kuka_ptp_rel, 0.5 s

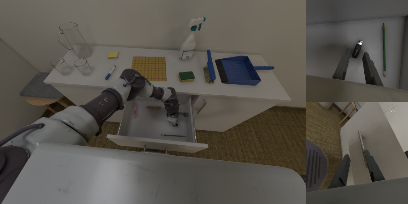R joints -11 45 -103 109 55 11 117, 124 -50 96, 62 71 -33, 47 0 88, 41. L joints 70 -10 -125 66 -40 2 59, 413 -130 24, -9 -26 -96, -94 34 0, 34. Torso joints 660. Camera 121 4 780, 52 5 -85, 10 -100 0

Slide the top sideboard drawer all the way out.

R: PTP_REL {A1 0.00, A2 -0.02, A3 0.00, A4 -0.05, A5 0.00, A6 0.01, A7 0.03}
L: PTP_REL {A1 -2.65, A2 -0.47, A3 2.31, A4 -3.34, A5 -1.72, A6 -0.79, A7 -3.22}
